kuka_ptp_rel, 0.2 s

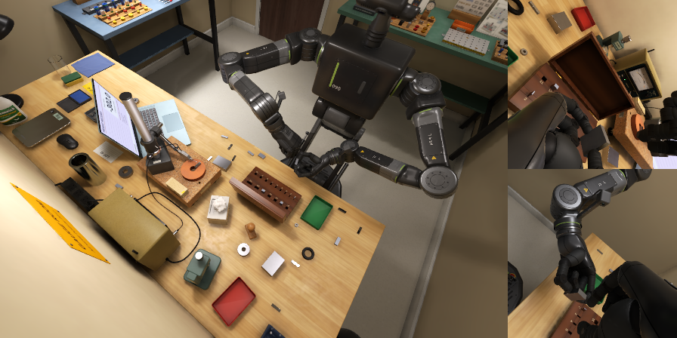R joints 81 38 -74 103 107 -72 -35, 395 -53 996, -6 -1 -100, -15 99 0, 11, tips 15 29 124, 15 65 125, 6 44 74, -10 40 66, -21 39 60. L joints 73 38 -120 130 -30 -60 -145, 375 -21 929, 29 -96 -4, -84 -27 47, 11, tips 16 -28 106, 18 -64 108, 7 -45 63, -10 -43 56, -22 -42 51. Torso joints 304. Base. Camera 926 139 1712, -45 -29 -84, -59 80 4

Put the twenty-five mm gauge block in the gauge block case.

R: GRIP(10.4)
L: PTP_REL {A1 -0.21, A2 -1.20, A3 0.01, A4 -3.15, A5 -6.46, A6 2.74, A7 0.12}
L: GRIP(0.0)
